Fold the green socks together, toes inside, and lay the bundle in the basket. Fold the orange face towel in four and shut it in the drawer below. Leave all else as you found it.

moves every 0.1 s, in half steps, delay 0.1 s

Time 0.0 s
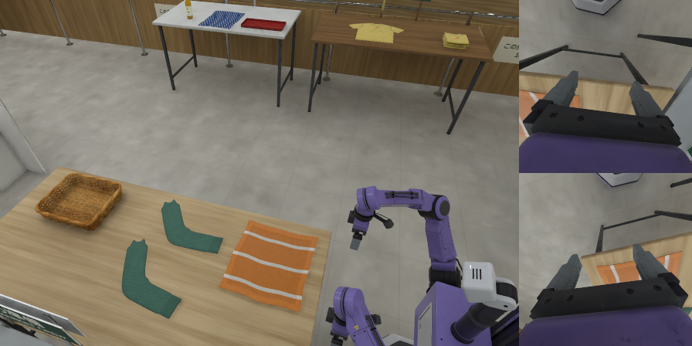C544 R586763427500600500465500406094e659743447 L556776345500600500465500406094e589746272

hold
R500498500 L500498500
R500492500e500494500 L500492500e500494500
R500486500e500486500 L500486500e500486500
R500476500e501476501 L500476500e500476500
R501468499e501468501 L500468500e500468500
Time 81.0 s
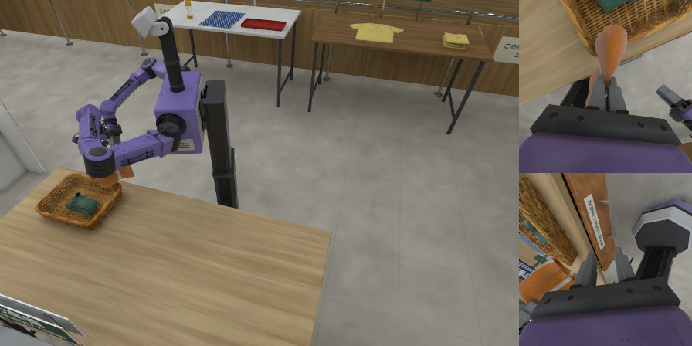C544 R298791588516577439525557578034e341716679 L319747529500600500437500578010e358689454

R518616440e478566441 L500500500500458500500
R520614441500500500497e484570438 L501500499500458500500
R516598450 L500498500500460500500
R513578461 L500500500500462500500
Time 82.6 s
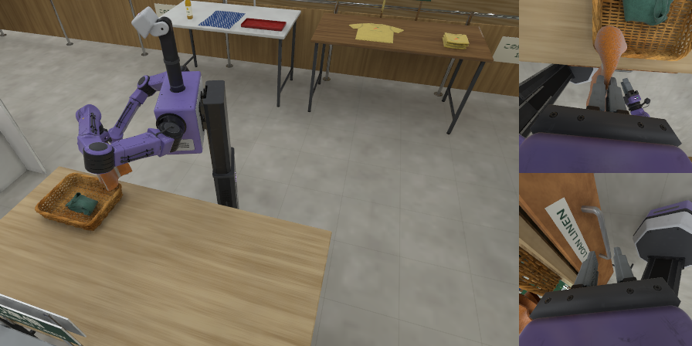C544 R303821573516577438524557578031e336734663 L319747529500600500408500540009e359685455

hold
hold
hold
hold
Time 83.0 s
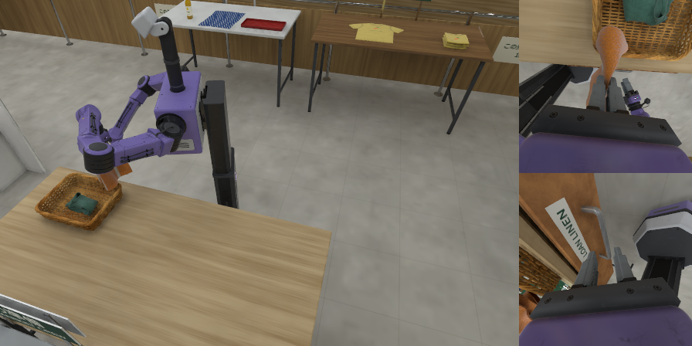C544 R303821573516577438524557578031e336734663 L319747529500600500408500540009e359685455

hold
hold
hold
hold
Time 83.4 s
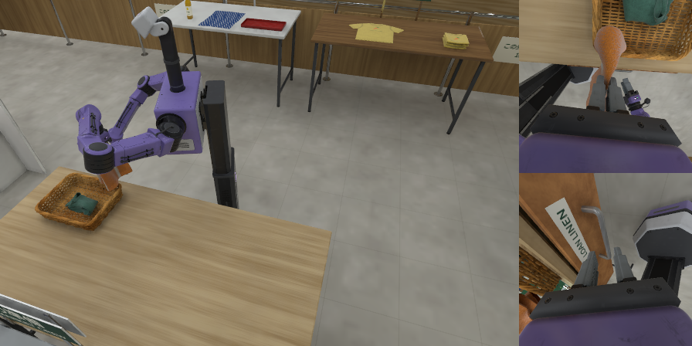C544 R303821573516577438524557578031e336734663 L319747529500600500408500540009e359685455

hold
hold
hold
hold
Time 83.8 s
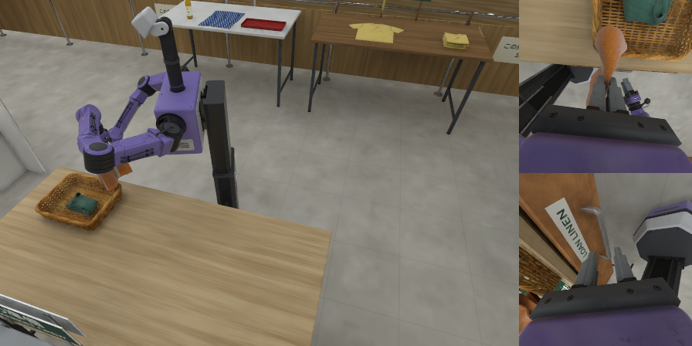C544 R303821573516577438524557578031e336734663 L319747529500600500408500540009e359685455

hold
hold
hold
hold
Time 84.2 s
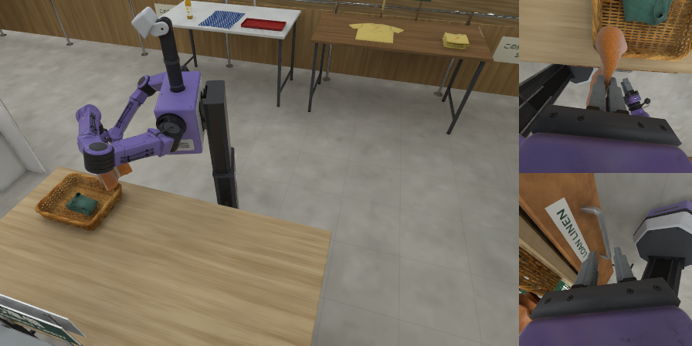C544 R303821573516577438524557578031e336734663 L319747529500600500408500540009e359685455

R503514489
R508532476
R513552461
R513562452
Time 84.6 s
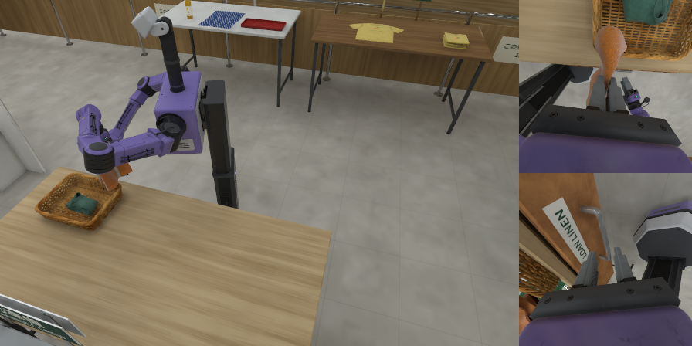C544 R303823571516577438524557578031e336735661 L319747529500600500408500540009e359685455

R515560454
R512550459
R510540469
R508532473 L501500501
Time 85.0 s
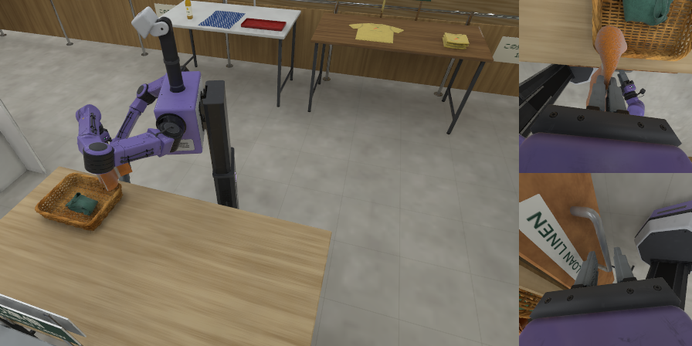C544 R305833563516577439524557578031e336742652 L319747529500600500408500540009e359685455

R504522483
R500510492500500500483
hold
R500500500500500500486
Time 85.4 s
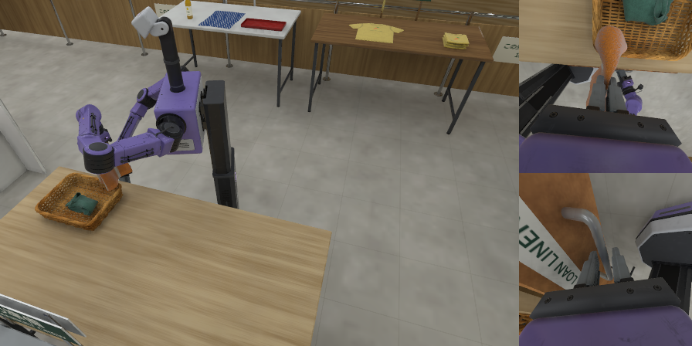C544 R306838560516577438524557578014e336745648 L319747529500600500408500540009e359685455

hold
R500502500 L497500503
R504502513 L492502524500498500500e478502517
R510502532 L482502552500496500500
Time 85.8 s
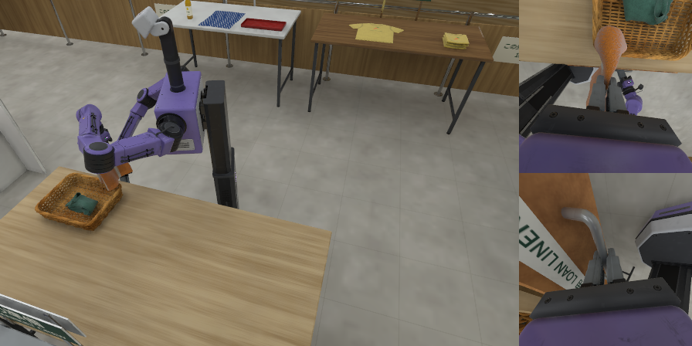C544 R306837560516577438524557578012e336745648 L319747529500600500408500540009e359685455

R520502560 L474502587500494500500
R529502593e522488580 L465502613500494500500
R537502621e533486598 L463502631501494501500e422486604
R541502633e539482602 L463502637501492501500e427494613
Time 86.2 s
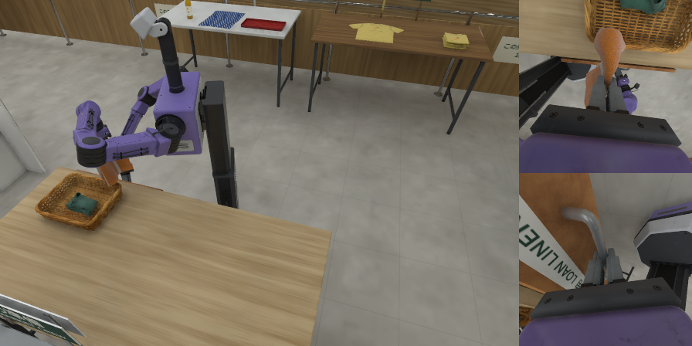C544 R308837566516577438524558578012e338744655 L315748540501600500407501538009e349683465

R541502636e547480601 L462504633501492501500e436498616
R542502635 L460506629501492501500e445502621
R542502635 L459516627501492501500e454512621
R542502635 L461528623e462522619
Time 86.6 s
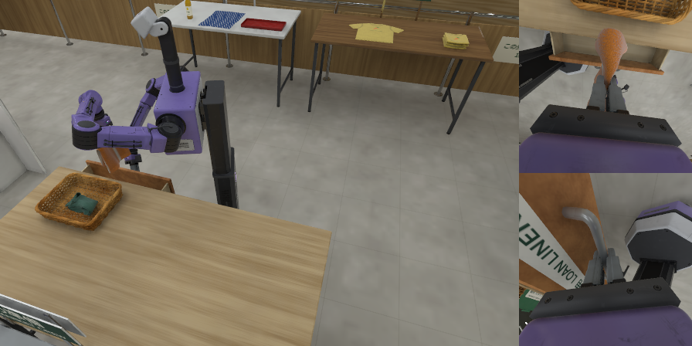C544 R314837586515577438524558578012e345741672 L308749563501600500406501534009e338682486

R544502636 L463554610500494503500e468540608
R542500635 L464580590
R541500631 L468604562501496504500
R539500619 L473616538
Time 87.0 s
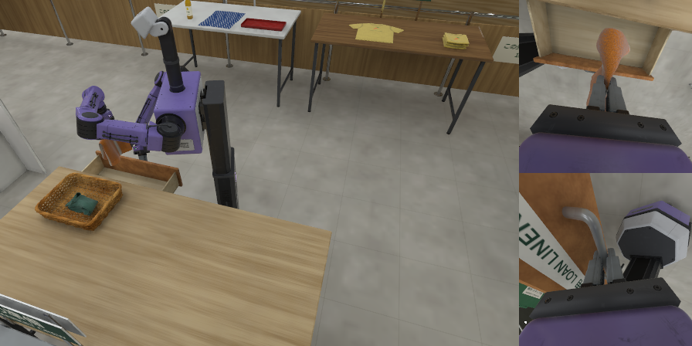C544 R321837608515577438524558577012e356737685 L302757582501600499405501531009e332688506

R532500600 L482604519e489566529
R526500579 L488584508
R518500552 L494550503
R513500532 L499524501
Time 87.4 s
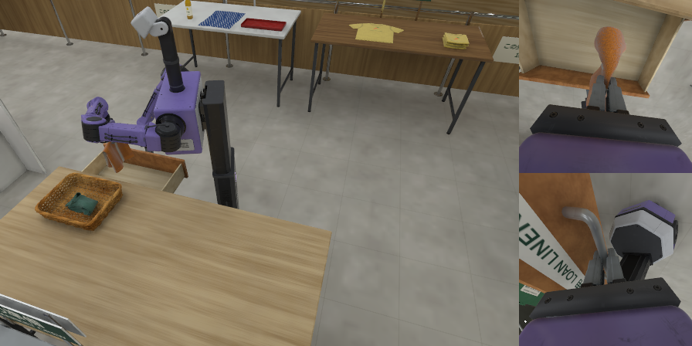C544 R326837623515577438524558578012e363733691 L298775587500600500405500530009e330699513

hold
hold
hold
hold
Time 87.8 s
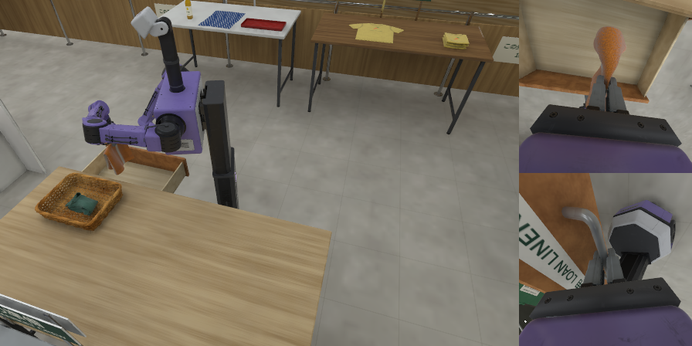C544 R326837626515577438524558578012e364732692 L297778587499600500405499530009e330701513

hold
hold
L501498504
hold
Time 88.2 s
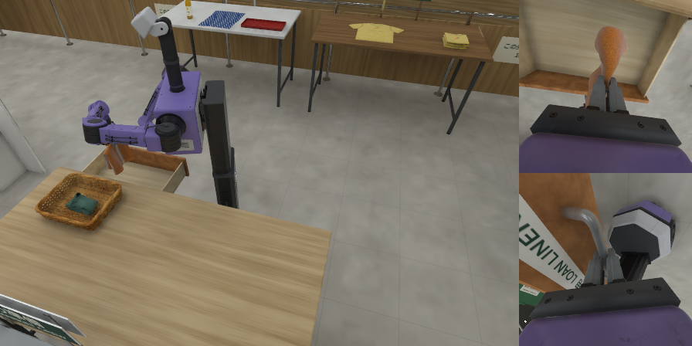C544 R326837626515577438524558578012e364732692 L297778587500600500405499530009e330701513

hold
hold
hold
L503524503
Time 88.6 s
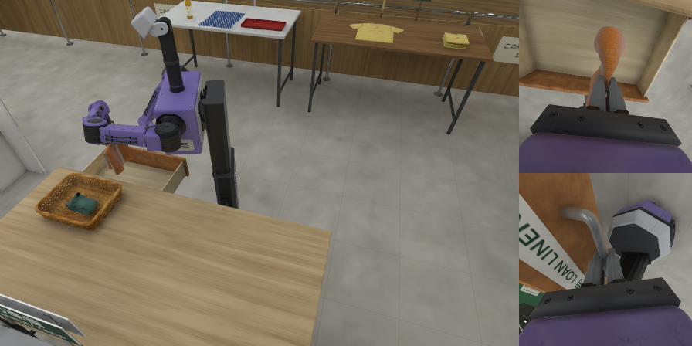C544 R326837626515577438524558578012e364732692 L297778587500600500405499530009e330701513

L504552502
Re503496503 L504586502500498503500e500548508
L504608502501498504500e501564510
L506622500503500506500
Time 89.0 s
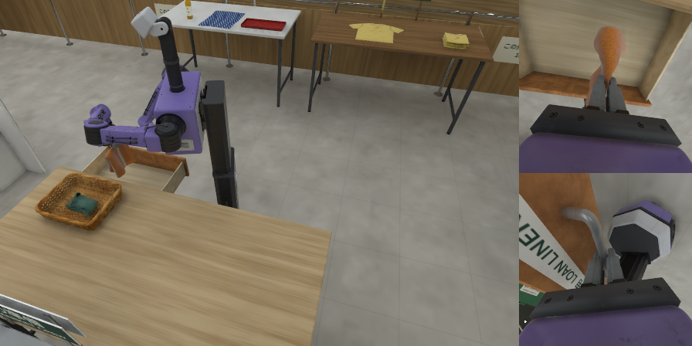C544 R326837626515577438524558578012e364732692 L297786587499600500405499530009e330704514

L513624499502500509500
L531614493505500517500e505546493
L554600488507500526500e502528476
L579578479508500533500e499508469
